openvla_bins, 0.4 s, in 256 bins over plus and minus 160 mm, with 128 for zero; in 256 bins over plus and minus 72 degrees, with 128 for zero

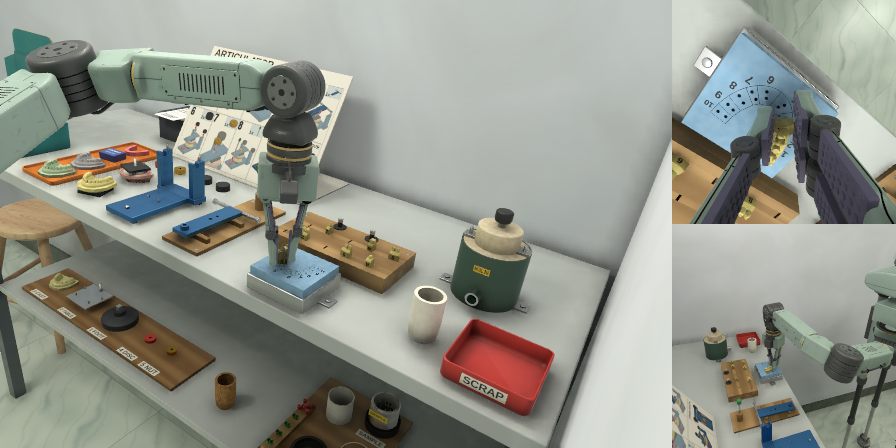R -82 39 793, -10 90 43, -99 -5 -13, 14. Base. Camera 461, 10 -89 -43

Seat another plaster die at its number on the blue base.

129 128 129 128 128 128 18 128 128 128
